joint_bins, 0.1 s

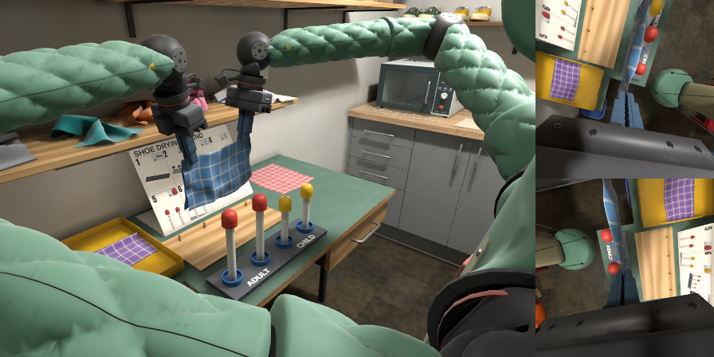R joints 123 47 -112 111 -62 74 -36, 709 -163 377, 0 23 -97, 100 7 2, 3. L joints 108 35 -92 109 -72 80 -13, 701 5 378, 4 -22 -97, -100 -6 -3, 3. Torso joints 658. Base. Camera 115 410 645, 61 -68 -42, -75 -67 0

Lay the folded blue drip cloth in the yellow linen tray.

126 123 127 126 127 124 125 13 128 133 126 131 124 127 130 13 129 128 128 128
